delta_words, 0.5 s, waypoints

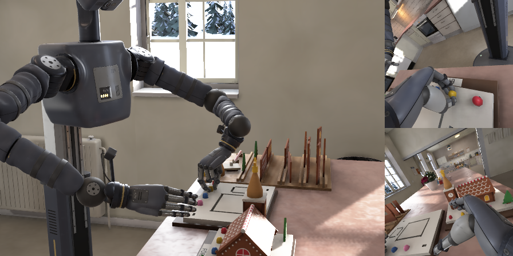R -53 456 1210, 57 44 69, 81 -20 -55, 96, tips 15 -12 123, 21 106 124, 4 106 125, -13 107 122, -28 104 102. L 49 538 1531, 1 100 -2, 91 -1 40, 10, tips 16 -32 124, 24 -58 125, 6 -56 125, -10 -43 56, -22 -41 51. Base. Camera 1480, 0 22 98, 100 2 0

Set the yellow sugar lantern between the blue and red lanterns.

Ri500500500r500500500 L up 1 open 13t500507500i500492500m500489500r500501502l501501501 B500500500
